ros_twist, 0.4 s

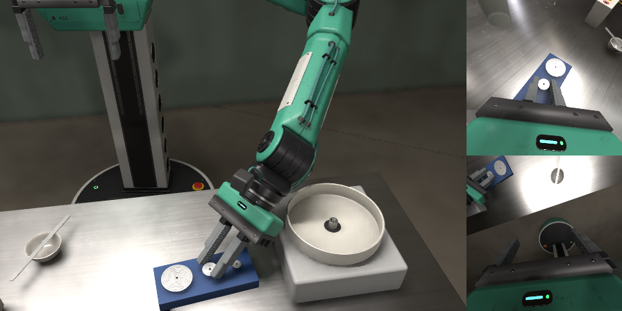R 569 106 314, 0 0 -100, 0 -100 0, 110. L 764 311 40, 48 -57 -67, -76 -66 1, 24. Camera 1177 342 589, -78 1 -62, 1 100 0

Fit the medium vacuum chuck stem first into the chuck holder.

right_twist: {linear: {x: 0.000, y: 0.000, z: 0.000}, angular: {x: 0.00, y: 0.00, z: 0.00}}
right_gripper: {position: 0.110}
left_twist: {linear: {x: -0.001, y: 0.000, z: -0.012}, angular: {x: 0.00, y: 0.00, z: 0.00}}
left_gripper: {position: 0.000}
